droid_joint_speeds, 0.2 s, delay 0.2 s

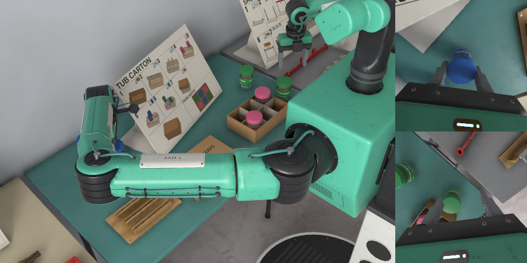R joints 119 69 -123 122 -85 79 -91, 469 -351 128, -1 0 -100, -63 -78 0, 78. L joints 93 47 -102 83 -87 81 -94, 666 335 75, -1 0 -100, -78 63 1, 55. Torso joints 577. Base. Camera -246 776 1028, 55 -48 -68, -71 -71 -7

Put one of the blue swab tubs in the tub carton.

[0.01, 0.00, 0.00, 0.00, 0.01, 0.01, 0.00, 0.29, 0.37, 0.17, 0.00, 0.41, 0.17, 0.26, 0.18, 0.55, -0.005, 0.000, 0.000, 0.00]
